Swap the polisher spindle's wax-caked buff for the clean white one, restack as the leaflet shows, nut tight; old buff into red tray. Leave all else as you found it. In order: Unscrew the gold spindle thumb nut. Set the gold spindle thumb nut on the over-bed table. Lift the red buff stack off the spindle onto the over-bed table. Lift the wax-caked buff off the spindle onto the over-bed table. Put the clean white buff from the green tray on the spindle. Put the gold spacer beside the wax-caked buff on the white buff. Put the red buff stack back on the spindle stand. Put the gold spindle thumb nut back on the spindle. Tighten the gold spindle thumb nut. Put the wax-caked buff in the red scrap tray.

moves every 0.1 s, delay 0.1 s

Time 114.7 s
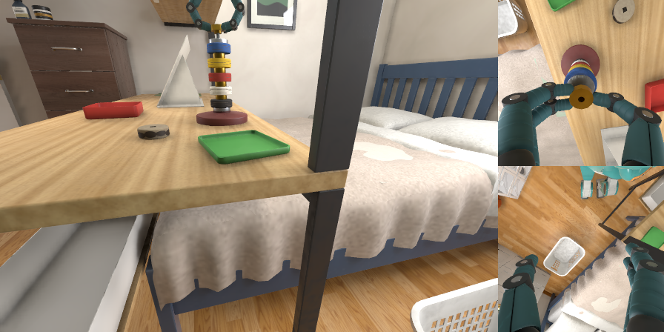C522 R567436255500600500417500556126t500425646i512574647m488574647e612414206 L484472394500600500400500505023t500522629i512483630m488482630e442440338 E534523

hold
hold
L499503500500500500500
L499507500500501500500
L500506500500506500500t500491496i500507497m500507497
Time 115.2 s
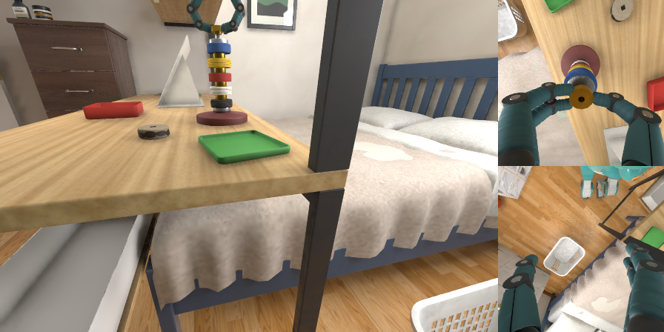C522 R567436255500600500417500556126t500425646i512574647m488574647e612414206 L484473394500600500400500507023t500522629i512483630m488482630e441440338 E534523

L500503500500513500500
L499500500500524500500
L499500500500535500500
L500501500499545500500t500492497
L500501500499553500500
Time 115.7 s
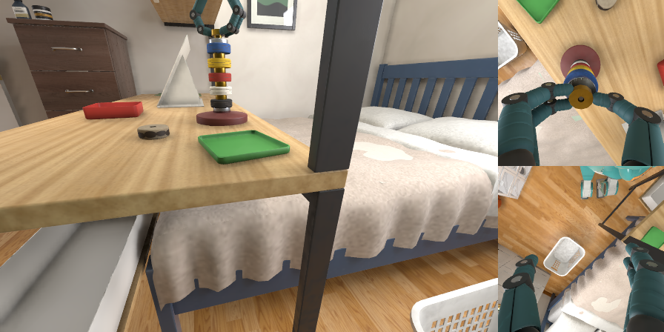C522 R567436255500600500417500556126t500425646i512574647m488574647e612414206 L484475394500600500409500541023t500522629i512482630m488482630e441441338 E534523

L499500500499556499500
L499500500499556499500
L499501500500556500500
L500501500500557500500
L500500500499557500500
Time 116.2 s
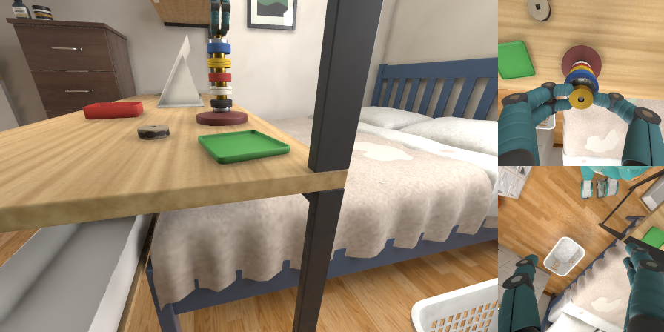C522 R567436255500600500417500556126t500425646i512574647m488574647e612414206 L484475394500600500486500599023t500522629i512482630m488482630e441442339 E534523

L500501500499556500500
L499501500499556499500
L499500500499556499500
L499500500500556500500
L499501500500556500500e498496499
